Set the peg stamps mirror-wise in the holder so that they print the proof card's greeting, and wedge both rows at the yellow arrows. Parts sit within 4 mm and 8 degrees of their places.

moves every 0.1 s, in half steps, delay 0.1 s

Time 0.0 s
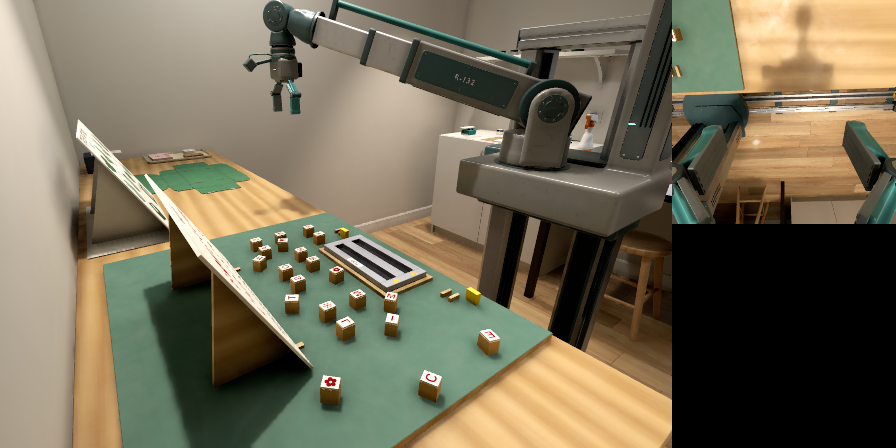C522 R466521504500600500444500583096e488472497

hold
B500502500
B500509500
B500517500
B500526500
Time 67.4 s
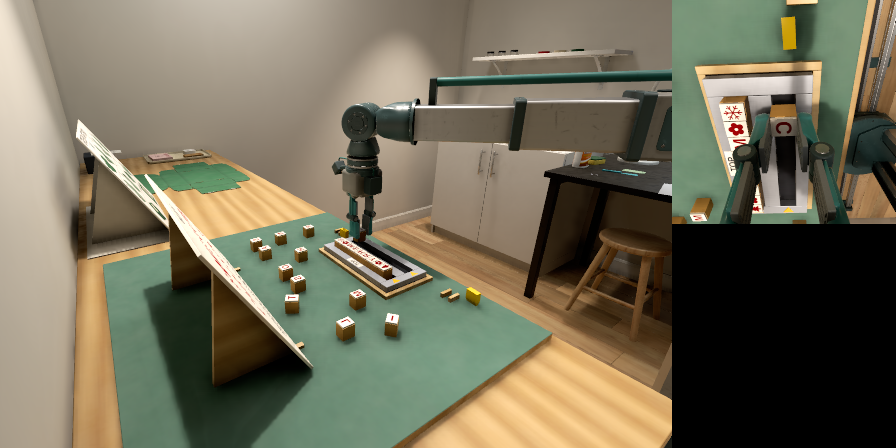C522 R513576429500600499583501555021e536519420

R500502500
R499504504500502500500
R496508505
R496510505
R497512503
R497514503
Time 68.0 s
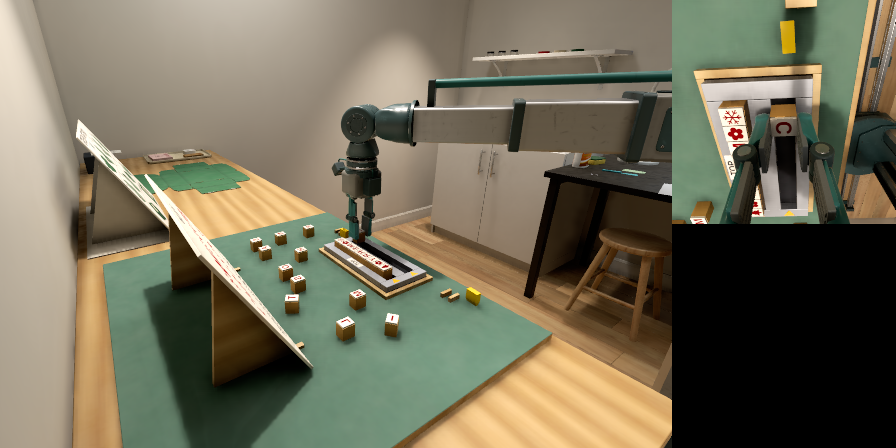C522 R513577429500600499584501555021e536520420

R499514504
R499512504
R499508502500500500511
hold
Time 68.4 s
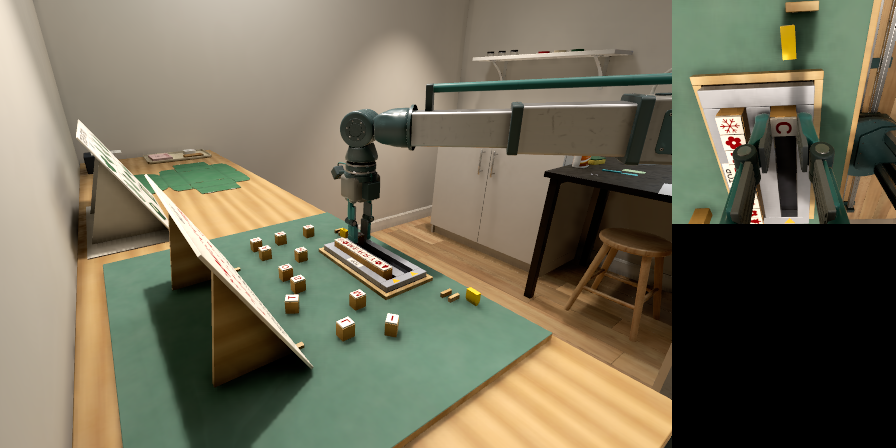C522 R512580430500600499584501555021e535522421

hold
hold
hold
hold
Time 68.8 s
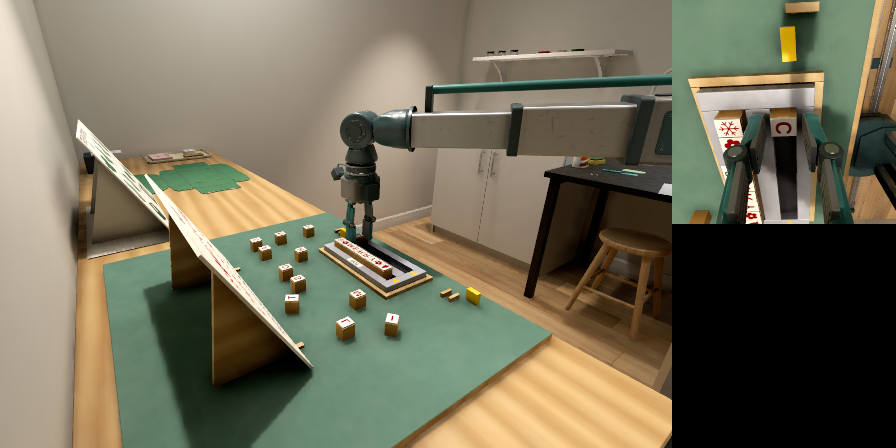C522 R512580430500600500584500555032e535522421

R500480500
R496460499
R483446493
R465446484
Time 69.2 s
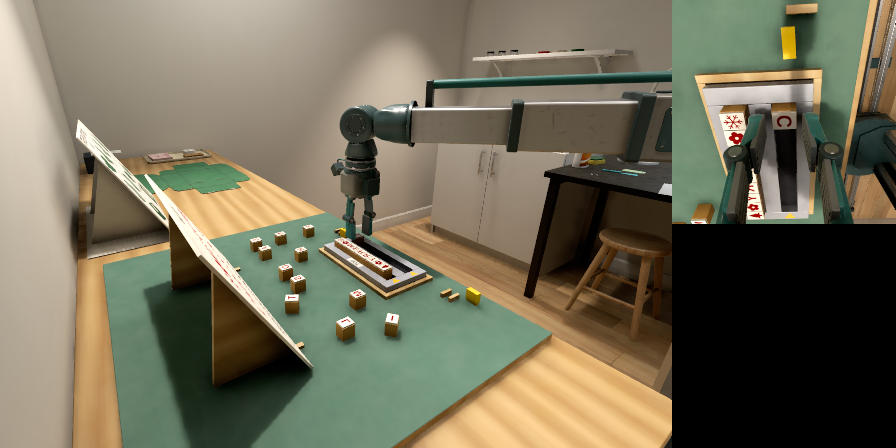C522 R512575430500600500584501555032e535518421

R430462468
R399482454
R376510445500498500500
R370530444
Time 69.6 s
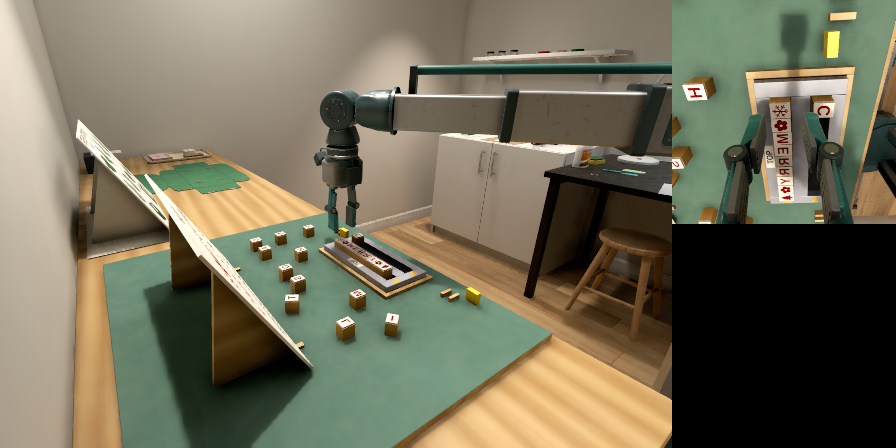C522 R497571423500600500584500555032e521514415

R393538452
R421536464
R456524480500500500500
hold
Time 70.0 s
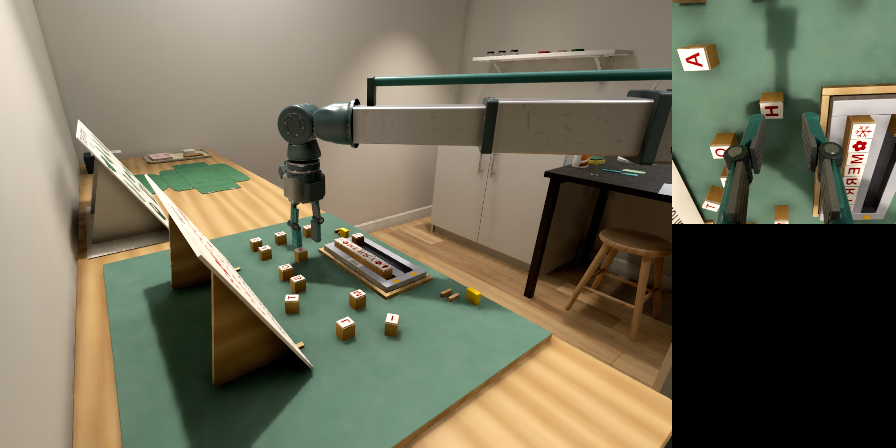C522 R483576417500600500583500555032e508518411

hold
hold
hold
R500514500
R500526500
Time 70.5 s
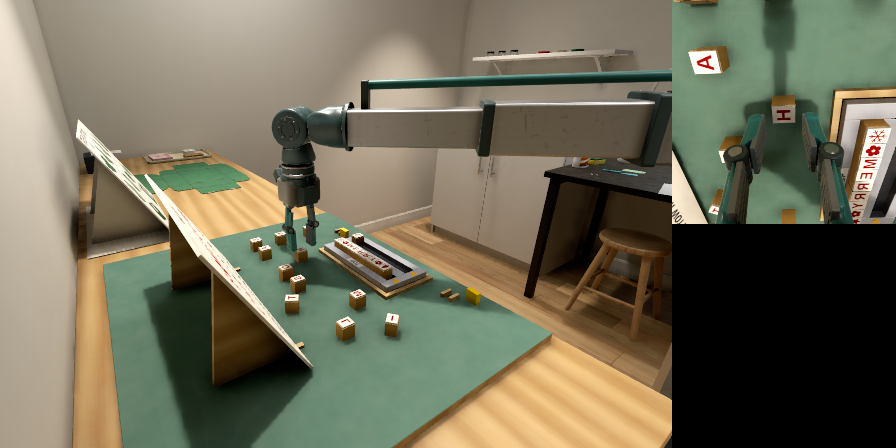C522 R482577416500600500583500555032e506520410

R500530500
R500526500500500500480
R500516500
hold
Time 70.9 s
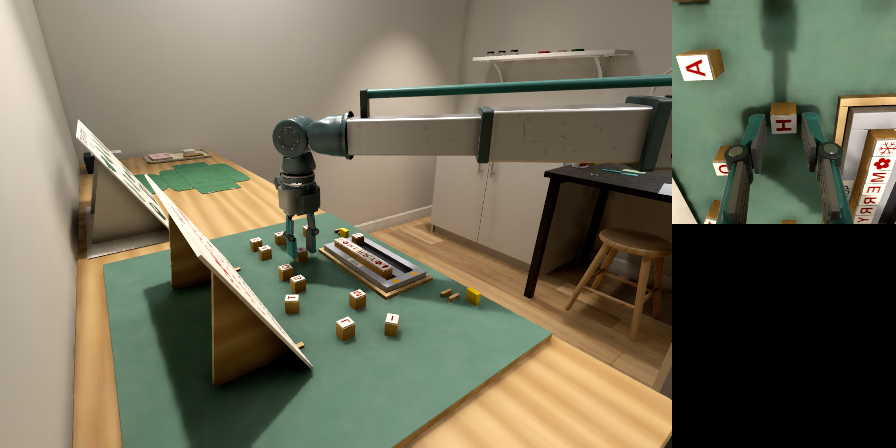C522 R482582416500600500583500555028e506523410

hold
hold
hold
R502498501
R517480505
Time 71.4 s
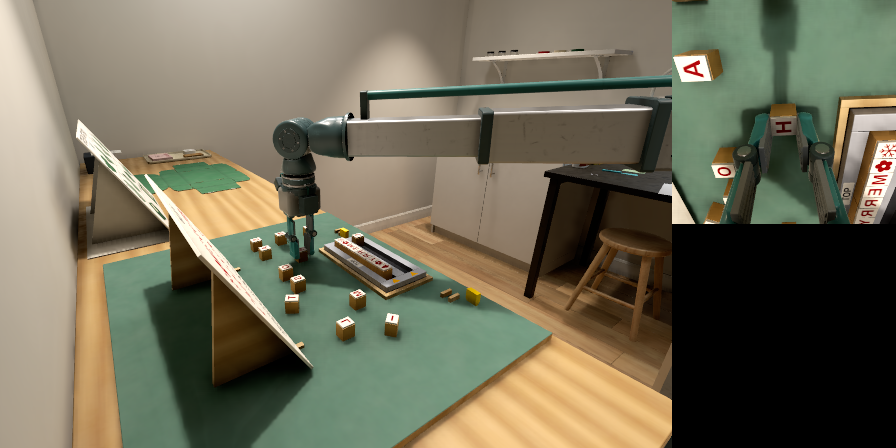C522 R482582416500600500583500555021e506524410

R541458511
R580434520
R615428527
R638446533500502500500
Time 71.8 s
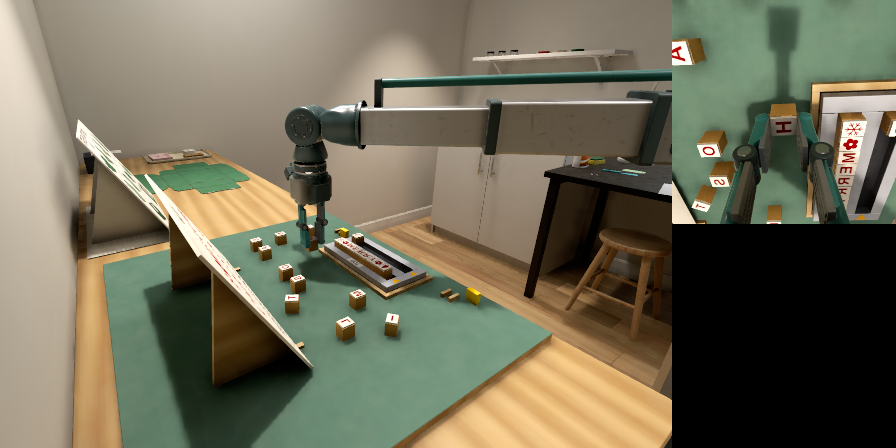C522 R492573419500600500583500555021e516516412

R642472534
R619504528
R585526521
R549538511
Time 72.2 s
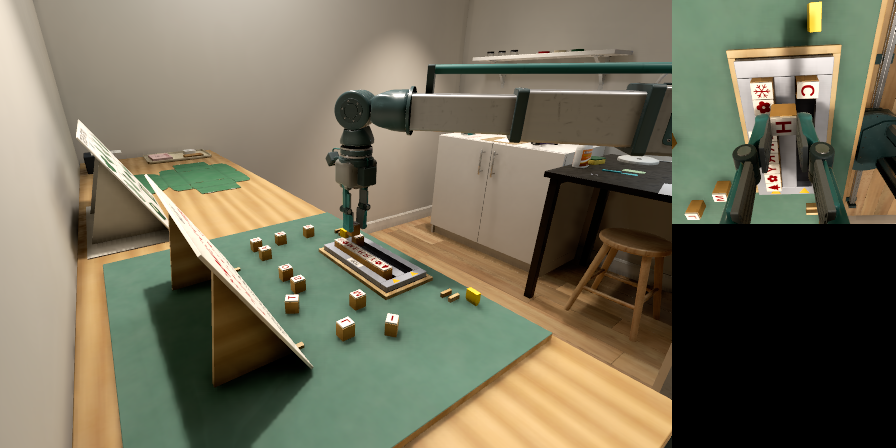C522 R513571424499600500584501555021e536515415

R523538506
R508526502
hold
hold
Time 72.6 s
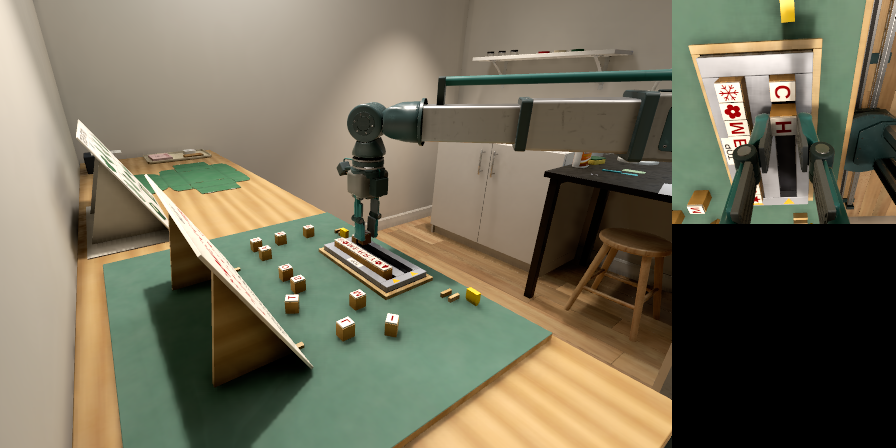C522 R516576425500600500584500555021e539519416

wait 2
R499502502
R497504503
R496508505
R496510505500498500500
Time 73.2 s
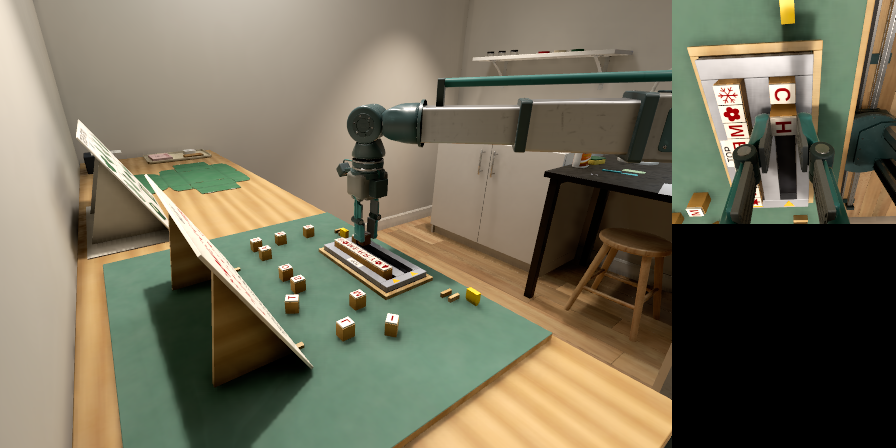C522 R515577425500600500584500555021e539520416

R496512505
R496514505
R497514503
R499512504
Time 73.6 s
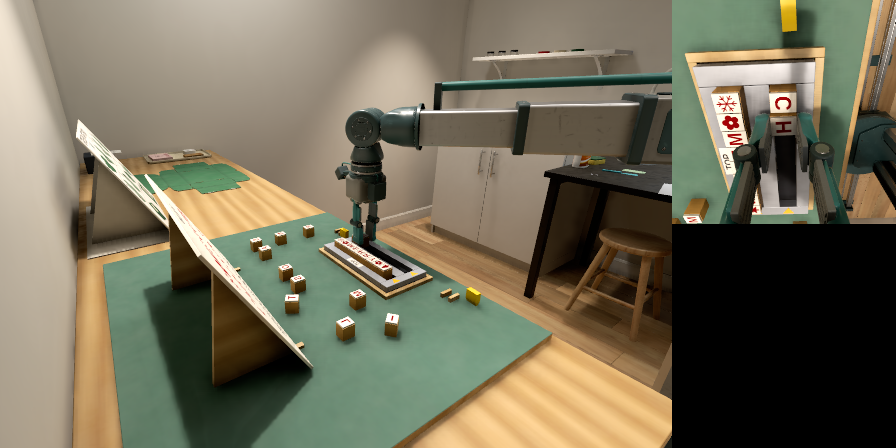C522 R515579426500600500583500555021e538521417

R499508502500500500511
hold
hold
hold
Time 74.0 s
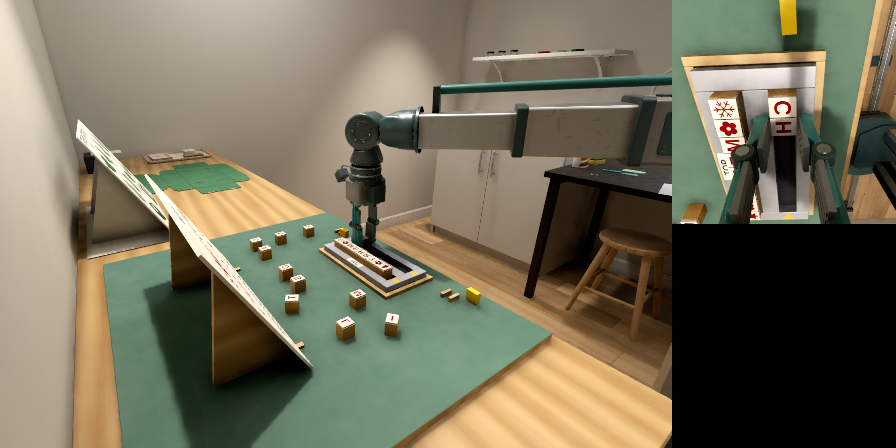C522 R515580426500600500583500555032e538522417

hold
hold
R500484500
R500472500
R497468503
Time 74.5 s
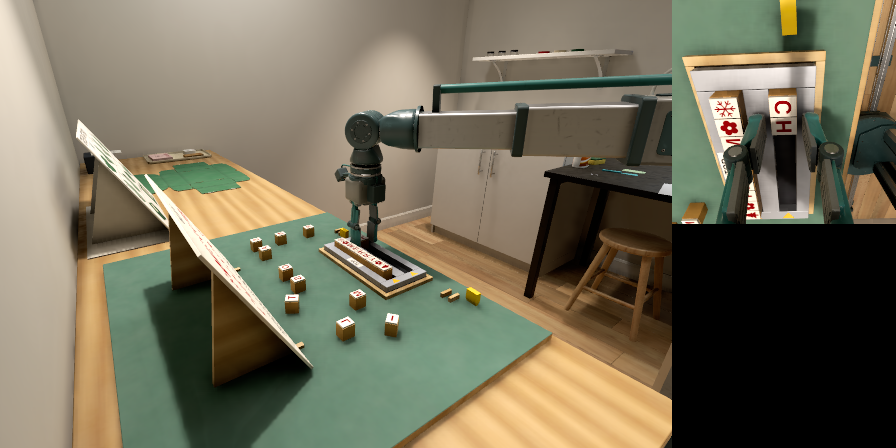C522 R515578426500600500583500555032e538521417

R490478508
R467488522
R439494539
R411498559
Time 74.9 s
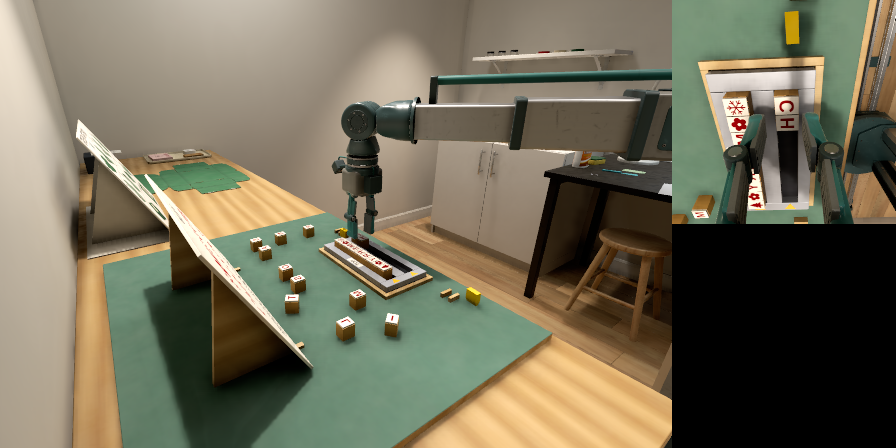C522 R510575429500600500583500555032e533518420

R391500574
R383504580
R385506579
R408510564
